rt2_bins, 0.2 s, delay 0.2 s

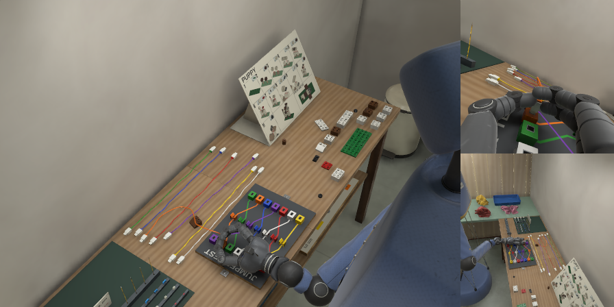R 666 -88 62, 99 12 -8, 14 -91 40, 0, tips 0 -12 159, 15 1 154, -15 16 163. Base. Camera -80 654 1445, 49 -52 -69, -73 -68 -1

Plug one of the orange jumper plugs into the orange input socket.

0 127 128 125 128 128 128 255 128 128 128 128 128 128 128 127 127 128 128 128
